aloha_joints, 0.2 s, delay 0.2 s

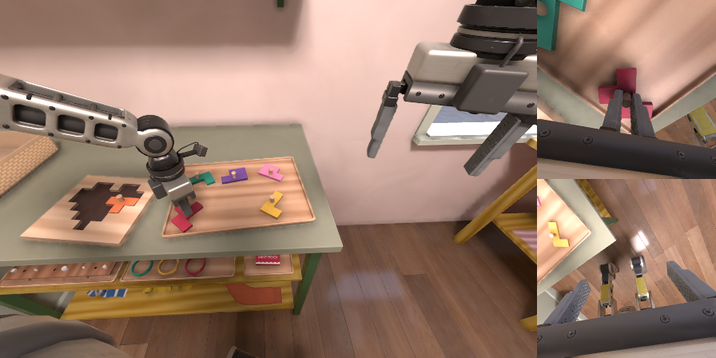R joints 119 32 -92 101 -63 98 -109, 391 -99 1093, 0 0 -100, 0 -100 0, 110. L joints -48 118 24 118 95 -58 11, 362 327 851, 0 0 -100, -54 -84 0, 13. Torso joints 372. Base. Camera 119 26 1251, 70 23 -68, 31 -95 0
[-0.830, 2.055, 0.419, 2.062, 1.659, -1.012, 0.189, 0.12, 2.076, 0.553, -1.607, 1.765, -1.102, 1.711, -1.903, 1.00, 0.372, 0.000, 0.000, 0.000]

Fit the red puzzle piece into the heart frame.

[-0.645, 1.981, 0.378, 2.095, 1.701, -1.151, 0.362, 0.09, 2.077, 0.552, -1.606, 1.765, -1.102, 1.711, -1.902, 1.00, 0.372, 0.000, 0.000, 0.000]
